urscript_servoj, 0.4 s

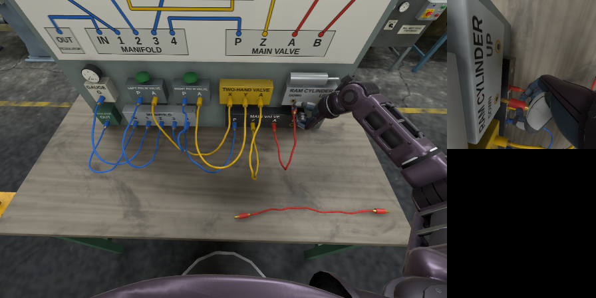R joints 48 50 -46 87 79 -66 147, 583 -207 983, 57 75 -33, -15 -30 -94, 4, tips 13 26 91, 16 47 93, 6 38 53, -9 36 47, -18 35 43. Torso joints 734. Base. Head 2 56. Camera 122 -1 1443, 56 2 -83, 3 -100 0
servoj([0.8311, 0.8813, -0.8014, 1.5164, 1.3743, -1.1569, 2.5700])
rq_move(243)
set_thumb([0.013, 0.026, 0.091])
set_index([0.016, 0.047, 0.093])
set_middle([0.006, 0.038, 0.053])
set_ring([-0.009, 0.036, 0.047])
set_little([-0.018, 0.035, 0.043])
set_torso([0.734])
set_base([0.000, 0.000, 0.0000])
set_head([0.0273, 0.9780])

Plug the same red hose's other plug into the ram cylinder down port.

servoj([0.8610, 0.8407, -0.8064, 1.4468, 1.3709, -1.1671, 2.5376])
rq_move(255)
set_thumb([0.018, 0.051, 0.074])
set_index([0.021, 0.022, 0.071])
set_ring([-0.009, 0.035, 0.047])
set_base([0.000, 0.000, -0.0002])
